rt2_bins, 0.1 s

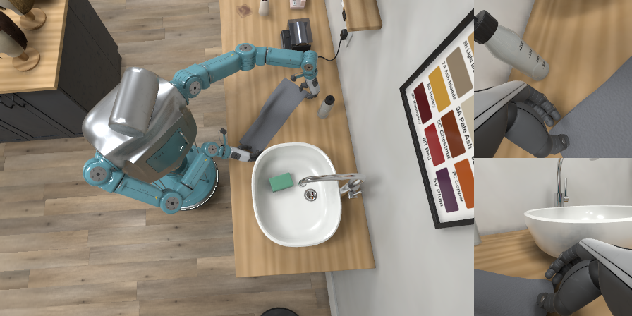R 388 275 913, 11 71 -70, 99 -1 14, 26, tips 15 26 124, 21 67 125, 4 67 125. L 386 675 910, -35 -1 -94, -93 -5 35, 25, tips 15 -27 124, 21 -67 125, 4 -67 125. Camera 671 -85 2260, -22 20 -95, 75 66 -4

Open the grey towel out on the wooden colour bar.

0 126 122 132 124 122 132 188 128 128 128 128 128 128 128 128 128 130 127 132 129 118 125 189 128 128 128 128 128 128 128 128 128
